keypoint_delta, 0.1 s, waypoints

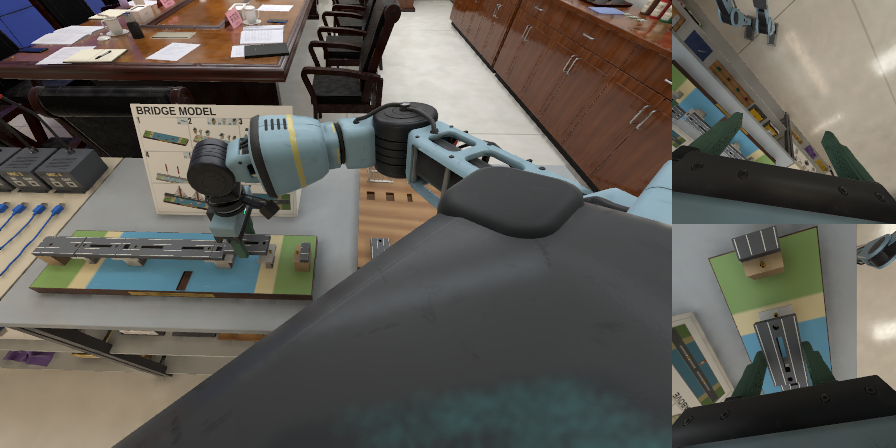R -201 480 335, -1 100 -1, -3 -1 -100, 49. L -420 211 -30, 0 100 0, -79 0 -62, 110. Base. Head -38 51. Camera 1392, 0 78 63, 100 0 0

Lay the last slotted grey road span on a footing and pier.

R489510497499500491500500511 L500500500500500500500499500 B500500500 E503500
